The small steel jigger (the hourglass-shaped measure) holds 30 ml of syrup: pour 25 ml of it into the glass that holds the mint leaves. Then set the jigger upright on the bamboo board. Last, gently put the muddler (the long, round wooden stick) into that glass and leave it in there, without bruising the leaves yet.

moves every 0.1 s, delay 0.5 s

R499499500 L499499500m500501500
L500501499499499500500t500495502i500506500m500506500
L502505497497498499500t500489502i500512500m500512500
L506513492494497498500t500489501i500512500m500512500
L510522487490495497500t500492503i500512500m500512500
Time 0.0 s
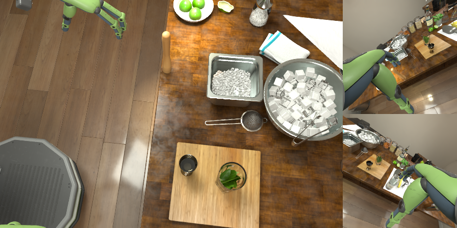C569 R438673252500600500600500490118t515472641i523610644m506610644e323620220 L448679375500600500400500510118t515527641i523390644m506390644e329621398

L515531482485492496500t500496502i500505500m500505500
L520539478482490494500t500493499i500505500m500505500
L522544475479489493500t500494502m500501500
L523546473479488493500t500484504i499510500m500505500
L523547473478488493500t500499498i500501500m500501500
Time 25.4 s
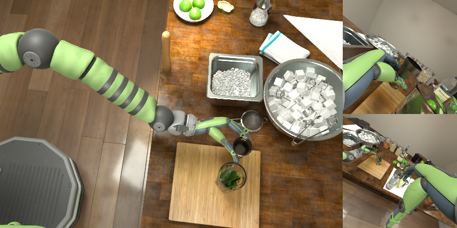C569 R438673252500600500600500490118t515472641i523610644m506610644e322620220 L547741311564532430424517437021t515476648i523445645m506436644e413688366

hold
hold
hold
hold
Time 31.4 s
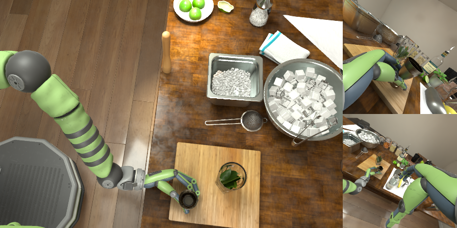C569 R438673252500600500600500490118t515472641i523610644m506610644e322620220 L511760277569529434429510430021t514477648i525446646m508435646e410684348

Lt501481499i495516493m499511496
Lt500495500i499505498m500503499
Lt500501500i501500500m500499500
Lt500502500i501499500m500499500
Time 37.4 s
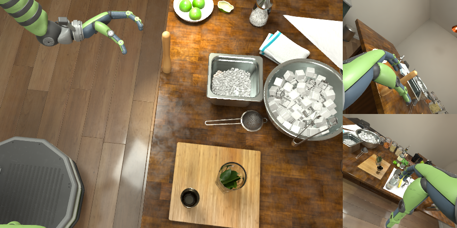C569 R438673252500600500600500490118t515472641i523610644m506610644e323620220 L468721400589513455455501411085t515509643i523410644m506409644e361636409

hold
L500499499
hold
hold
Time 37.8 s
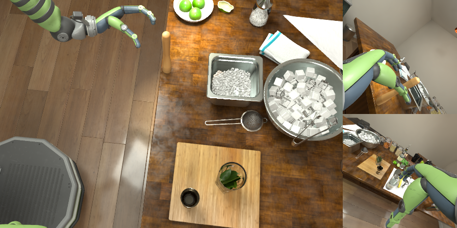C569 R439673252500600500600500490118t515472641i523610644m506610644e323620220 L478722403589512457457500410085t515509643i523410644m506409644e366640410

hold
hold
L503499498t500496501i500505500m500505500
L509500495
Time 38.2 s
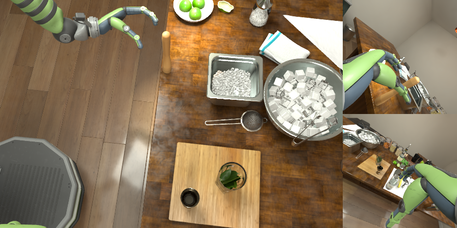C569 R438673252500600500600500490118t515472641i523610644m506610644e323620220 L479722402590512457457500410085t515509643i523410644m506409644e367640410

L520501489i500505500m500505500
L528502484501500500500t500496501i500505500m500505500
L533502482t500496501i500505500m500505500
L531503483t500496501i500505500m500505500
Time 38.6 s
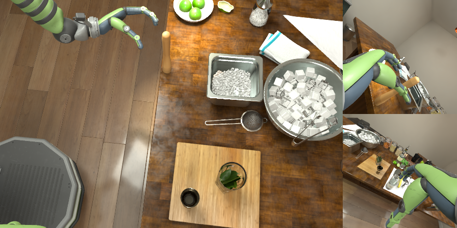C569 R438673252500600500600500490118t515472641i523610644m506610644e323620220 L479722402590512457457500410084t515509643i523410644m506410644e367640410

L525502486t500496500i500505500m500505500
L518501489i500505500m500505500
L511500494500500500500t500496501i500505500m500505500e509504493
Lt500495501i500505500m500505500
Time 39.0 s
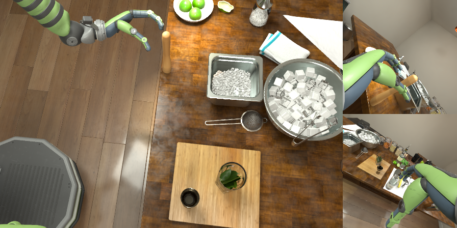C569 R438673252500600500600500490118t515472641i523610644m506610644e323620220 L485723399590512457457500410072t515504644i523417644m506417644e370642409

Lt500495501i500505500m500505500
Li500505500m500505500
Lt500496500i500505500m500505500
Lt500496500i500505500m500505500
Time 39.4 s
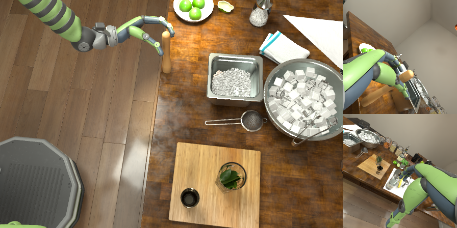C569 R438673252500600500600500490118t515472641i523610644m506610644e322620220 L494724395590512457457500410060t515499645i523424644m506424644e377646406

Lt500496500i500505500m500505500
L499498499t500495501i500505500m500505500
Lt500495500i500505500m500505500
Lt500495500i500506500m500505500
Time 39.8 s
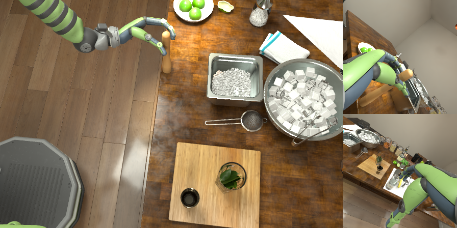C569 R438673252500600500600500490118t515472641i523610644m506610644e322620220 L495724395589512457457500410048t515493646i523431644m506431644e377646405

Lt499496500i500506500m500505500
Lt499495500i500506500m500505500
Lt499500500i500506500m500501500
Lt500498500i500502499m500501499
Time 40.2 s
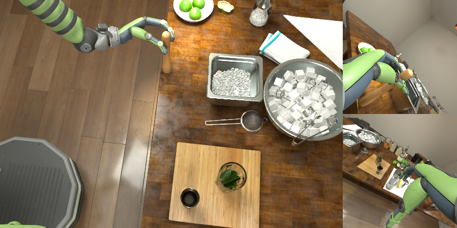C569 R438673252500600500600500490118t515472641i523610644m506610644e322620220 L495724395589512457457500410035t515488647i523437644m506437644e377646405

Lt501493501i499504498m500503498
Lt501488501i499506497m500504498
Lt501488501m500505498
Lt501489500i498508497m500506498
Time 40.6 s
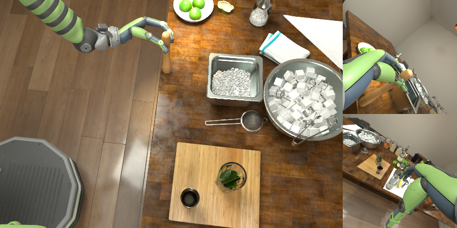C569 R438673252500600500600500490118t515472641i523610644m506610644e322620220 L495724395589512457457500410026t515483646i523443644m506441645e377646405

Li498509497
Lt500492500
hold
hold
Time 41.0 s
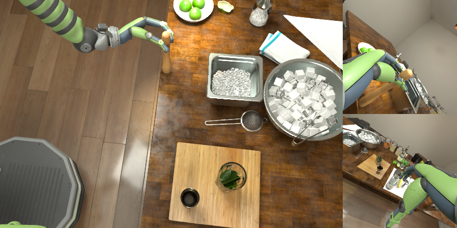C569 R438673252500600500600500490118t515472641i523610644m506610644e322620220 L495724395589512457457500410022t515480647i524444644m506441644e377646405

hold
L499494500
L499487499
L501473495
